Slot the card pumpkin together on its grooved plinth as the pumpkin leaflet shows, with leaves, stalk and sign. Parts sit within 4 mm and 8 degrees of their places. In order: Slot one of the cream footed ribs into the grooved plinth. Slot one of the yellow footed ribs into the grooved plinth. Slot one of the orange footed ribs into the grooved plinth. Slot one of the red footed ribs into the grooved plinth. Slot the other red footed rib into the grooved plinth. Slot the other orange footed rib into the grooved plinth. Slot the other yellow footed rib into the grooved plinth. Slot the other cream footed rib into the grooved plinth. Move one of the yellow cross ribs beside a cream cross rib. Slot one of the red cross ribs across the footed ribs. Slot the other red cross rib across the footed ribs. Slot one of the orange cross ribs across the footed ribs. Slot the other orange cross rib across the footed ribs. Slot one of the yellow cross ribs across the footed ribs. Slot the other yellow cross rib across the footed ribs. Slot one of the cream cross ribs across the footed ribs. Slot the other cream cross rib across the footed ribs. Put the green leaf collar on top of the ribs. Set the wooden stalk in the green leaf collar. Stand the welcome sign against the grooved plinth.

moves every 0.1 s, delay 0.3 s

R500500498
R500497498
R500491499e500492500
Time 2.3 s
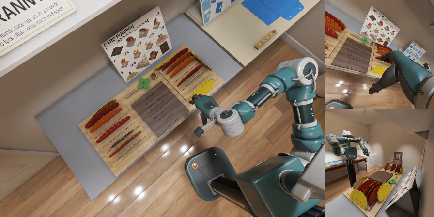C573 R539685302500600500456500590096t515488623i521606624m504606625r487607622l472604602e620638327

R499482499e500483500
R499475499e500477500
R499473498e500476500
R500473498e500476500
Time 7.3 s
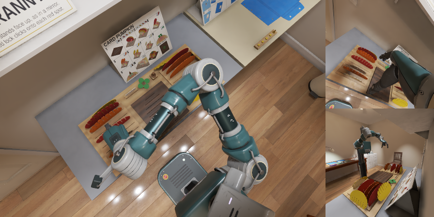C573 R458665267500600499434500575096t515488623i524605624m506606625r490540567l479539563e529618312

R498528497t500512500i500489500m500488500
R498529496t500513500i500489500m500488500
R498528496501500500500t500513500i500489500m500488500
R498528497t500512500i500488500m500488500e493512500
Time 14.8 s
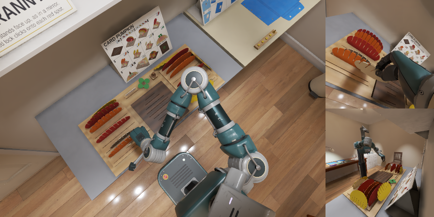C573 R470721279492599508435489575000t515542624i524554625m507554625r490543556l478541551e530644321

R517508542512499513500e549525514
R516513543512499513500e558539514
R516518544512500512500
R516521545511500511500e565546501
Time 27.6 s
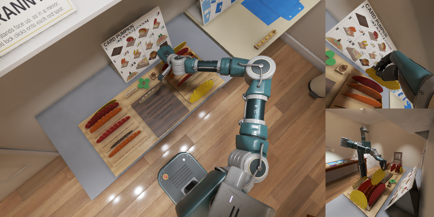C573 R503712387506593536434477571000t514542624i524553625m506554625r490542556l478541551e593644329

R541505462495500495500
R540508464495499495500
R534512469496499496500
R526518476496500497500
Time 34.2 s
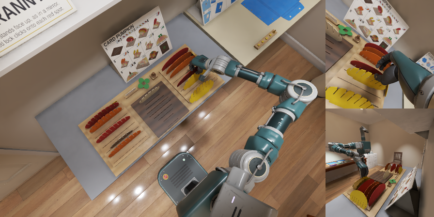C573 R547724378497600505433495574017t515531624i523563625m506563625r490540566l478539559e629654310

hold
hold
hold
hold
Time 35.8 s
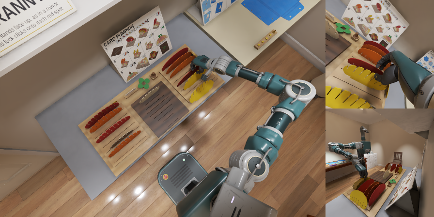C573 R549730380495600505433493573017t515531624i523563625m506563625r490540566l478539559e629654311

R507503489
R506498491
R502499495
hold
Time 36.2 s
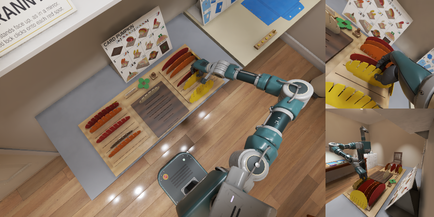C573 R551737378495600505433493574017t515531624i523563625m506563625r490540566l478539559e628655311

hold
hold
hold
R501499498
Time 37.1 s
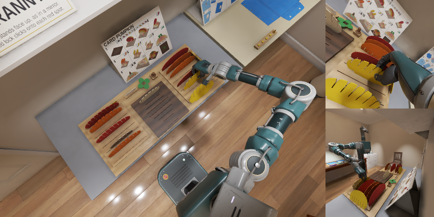C573 R552737377495600505433493574017t515531624i523563625m506563625r490540566l478539559e630655309

Rt500505500i500495500m500496500
Rt500505500i500495500
Rt500505500i500494500m500496500
Rt500505500i500494500m500496500
Rt500504500i500494500m500496500
Rt500505500i500495500m500496500
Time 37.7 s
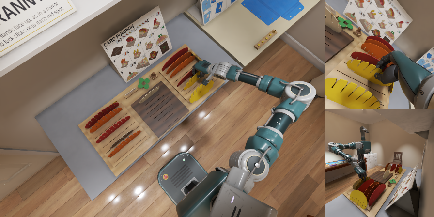C573 R552737377495600505433493574009t515535624i524559626m506560625r490540566l478539559e630655310

Rt499500500i500498500m500496501
R500499498i500499499m500496500
Rt500507498i499495498m500499499
Rt501514496i498493498m500498498r500500497l501501498
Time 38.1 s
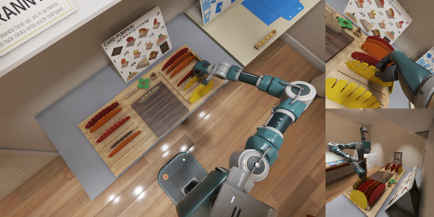C573 R552737377495600505433493574000t515539625i524553626m506555625r490540566l478539559e630655310

Rt502518494i498492497m500496497
Rm499494496r500500497l501501497
R499499498500500499500i498490496m499492496r500500497
Rl500500498
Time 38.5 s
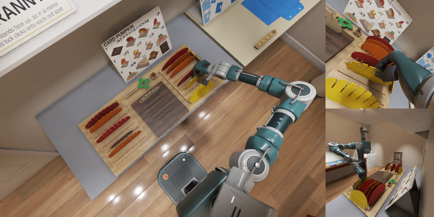C573 R552737377495600505433493574000t515540625i524552626m506554625r490540565l479539559e630655309

R499499498r500500497l500500498
hold
Rr500501497l500501498
hold
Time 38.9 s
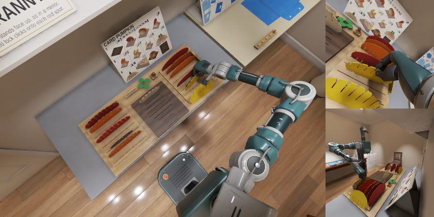C573 R552737377496600505433494574000t515541625i525552626m506554625r490540562l479540556e630655310

hold
Rt503516494r500501498l500501498
hold
R500494498
R500485498r500501499l500500499
R499472498
R499461498
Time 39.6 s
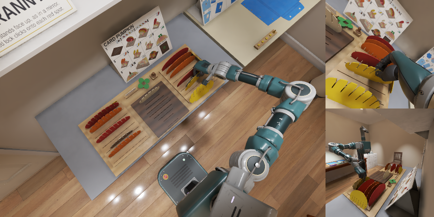C573 R552737377496600504433494574000t515541625i525551626m506554625r490542557l478542552e630655310

R497454496500500501500
R494451493501500502500
R487458486503500504500
R478469478505500506500
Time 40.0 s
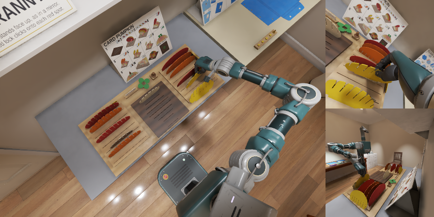C573 R552724377496600505433494574000t515541625i525551626m506554625r490542556l478542551e632655307

R470482470508500508500
R464493465509500510500
R462503463510500511500
R462509464510499512500
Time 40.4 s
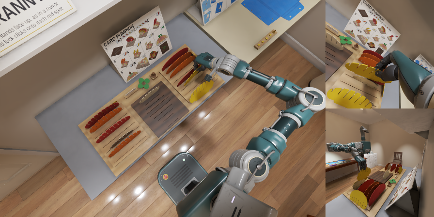C573 R545709371489599510434485574000t515541625i525551626m506554625r490542556l478542551e636654303

R463513466509499512500
R465517468509499511500
R466520470509500510500e476502525
R465524470508500509500e469503529
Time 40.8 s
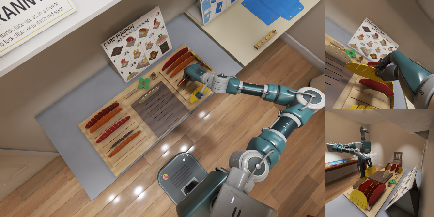C573 R530710357474594523437465570000t515541625i525551626m506554625r490542556l478542551e636655303

R465526471508499509500e461508531
R465530470508499509500t504516494
R467529472507499508500
R469529473506499507500
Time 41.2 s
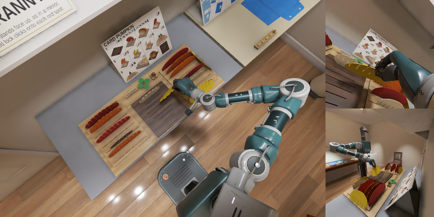C573 R515720345462586533443450565000t515541625i525551626m506554625r490542556l478542551e626656313

R474525477506500506500
R481519482504500504500e468521509
R488511489503500502500
R495504495
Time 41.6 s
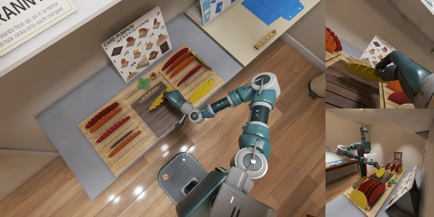C573 R502732334453578540448438559000t515541625i525551626m506554625r490542556l478542551e607665324

R499501498
hold
hold
hold
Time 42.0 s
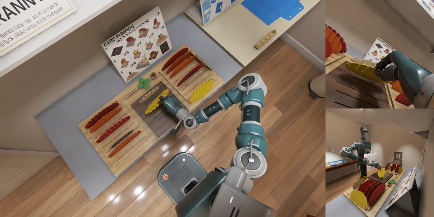C573 R497736331450575543450435557000t515541625i525551626m506554625r490542556l478542551e597671326

hold
hold
hold
R499500499
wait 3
R501504499497501503500
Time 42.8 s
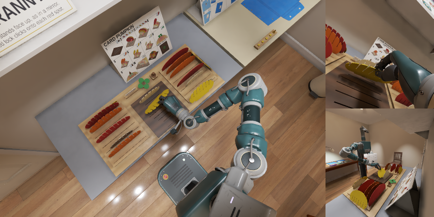C573 R497736331451575543450435557000t515541625i525551626m506554625r490542556l478542551e597671326

R501508500495502505500
R501508500495503505500
R499505500497502503500
R497503501
R495501503500501501500
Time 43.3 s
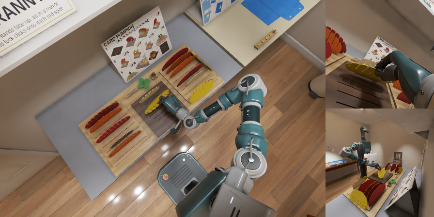C573 R497738331448575541453435560000t515541625i525551626m506554625r490542556l478542551e597672326

R493501503501503500500
R492501502501505498500
R490501500502506495500
R490500501501507492500
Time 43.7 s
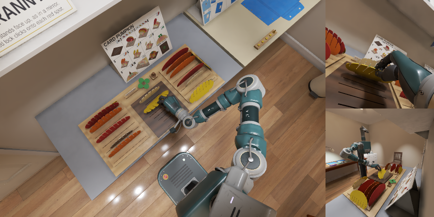C573 R496739332447575540456436563000t515541625i525551626m506554625r490542556l478542551e596674326

R489498506496505490500t505516494i496490496e484491506
R489494511490502488500e491481506
R489494513486501487500e495477506
R488494513485500487500e495476506
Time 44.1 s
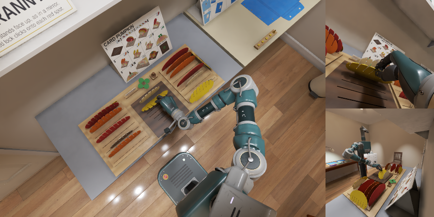C573 R493740333455577545458437565000t515541625i525551626m506554625r490542556l478542551e589676327

R488496513485500487500e490475506
R488497513486500488500
R489500511490500491500
R491501509494500494500
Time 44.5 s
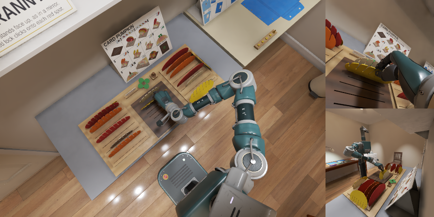C573 R489739338471590531450457575000t516541625i524551626m506554625r490542556l478542551e586668330

R495501504
hold
R500502499
hold
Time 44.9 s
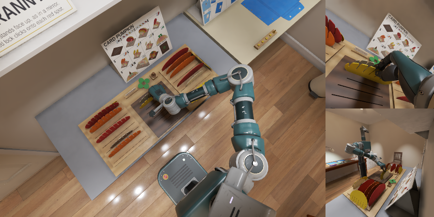C573 R485738343483597518445476580000t516541625i524552626m506554625r490542556l478542551e580661331

hold
hold
Rt502508497i499495498m500496498
Rt500499500i500499500m500499500
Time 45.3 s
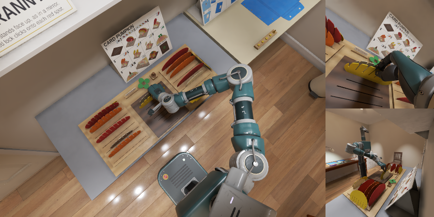C573 R484738343484597517445477580000t516541625i524552626m506554625r490542556l478542551e580661331

Ri500501500m500501500
Rt500499500i500502500m500502500
Rt500498500i500503500m500503500
Rt500498500i500506501m500503500
R500500498t500493499i501513500m500507500r500500503l500499503
Rt500493499i501515499m500505500r500499504
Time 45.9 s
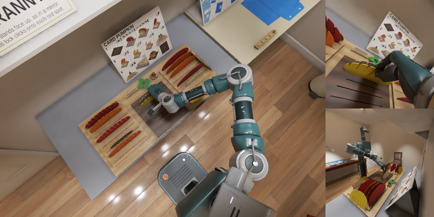C573 R484739343484597517445477580000t515538625i524552626m506555625r490542556l478542551e580661331

Rt500496500i500507498r500497504l501498506
Rt500499500r500498505l501499503
R500494498r500500504l500500503
R500485498i500499500r500500504l500500502
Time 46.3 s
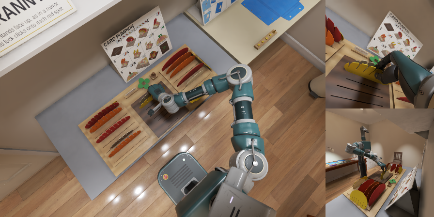C573 R484739343484597517445477580013t515532624i524560626m507561625r490542559l478541553e580661331

R497476495500500500500
R492470487499500499500r500500502e494484501
R483471476498499498500l500500501e483484502
R475477464498498497500
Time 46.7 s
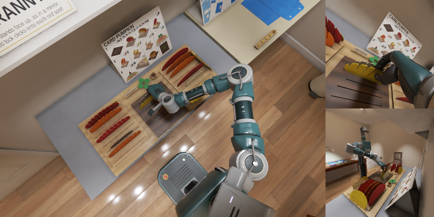C573 R484736343484597517445477580016t515531624i524562625m507562625r490540564l478540557e580660331

R471486456497497497500e463493501
R471488453497498497500l501499501e459493500
R473492451497498497500e457496497
R474494450497498497500e455500494
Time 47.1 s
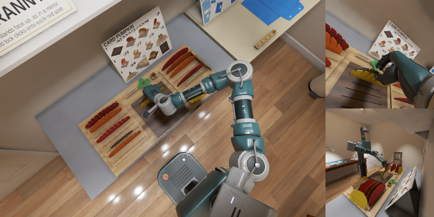C573 R478726334486598515443480580016t515532624i524562625m507562625r490540566l478540559e574655332

R476498449497498497500e456502492
R477500449497498497500e456504489
R477502449497498497500e454505485
R475503450497498496500e455507483
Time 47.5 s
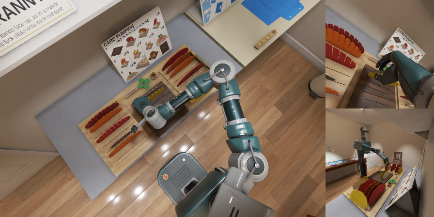C573 R467722315489599510440486579016t515532624i524562625m507562625r490540566l479539560e557653331

R474506451497498496500e454508479
R473507452497498497500e457510477
R475508455498498497500e461511476
R478508461498498497500e467510477
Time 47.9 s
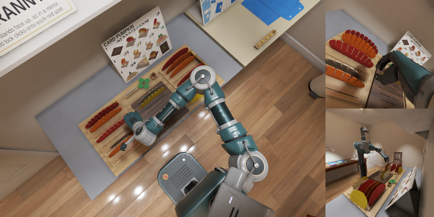C573 R458723294494600506437492578016t515532624i524562625m507562625r490540566l479539560e538655325

R484512472498498498500e476508482
R491514485e488509490
R497512495
R501506498
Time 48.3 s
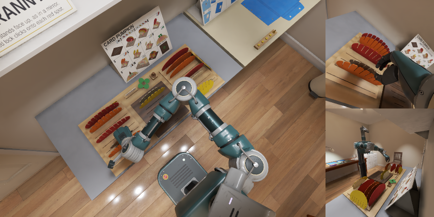C573 R448726276499600502435498576016t515532624i524562625m507562625r490540566l479539560e521659315

R501502499500500500500
hold
hold
hold
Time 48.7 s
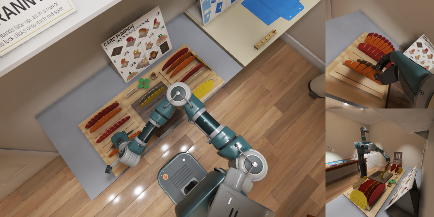C573 R446731272500600501434499575016t515532624i524562625m507562625r490540566l479539560e518662312

R500507501t500505500i500496500m500495500
R501515502
R501517502i500495500m500494500
R501513500499500500500t500504500i500495500m500494500
R500507499t500504500i500495500m500494500
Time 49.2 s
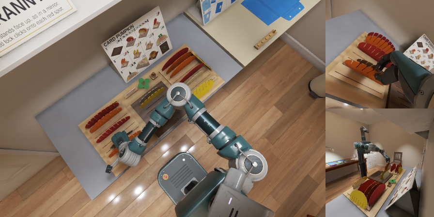C573 R446733273500600501434499575012t515534624i524560625m507560626r490540566l479539560e518662312

Rt500504500i500495500m500495500
Ri500495500m500499500
Rt500505498i499499499m499497498
R500499499t501510496i499497498m499495497r500500497l500500498
